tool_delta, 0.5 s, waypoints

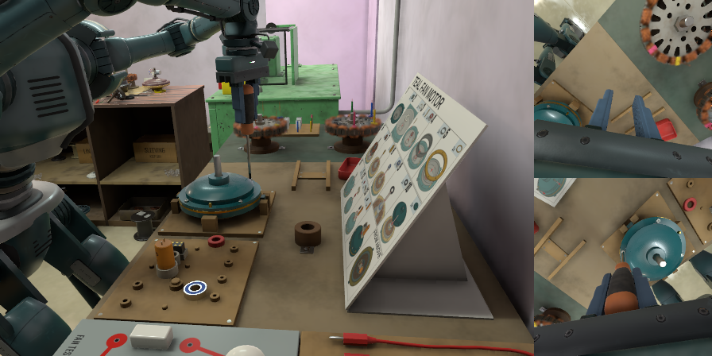R -53 197 869, 0 100 -1, -60 -1 -80, 29. L -56 190 1108, 0 100 0, 89 0 45, 30. Base. Camera 386, -2 36 93, 100 5 0

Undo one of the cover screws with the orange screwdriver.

R500500502501500378472 L500501499 B500500500
